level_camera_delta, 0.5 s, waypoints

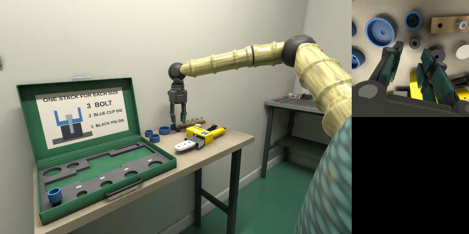R 6 267 876, 0 100 -1, 97 1 24, 35. Base. Camera 1142, -1 28 96, 100 2 0

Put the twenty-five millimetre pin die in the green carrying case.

R502502506501500500500 B500500500
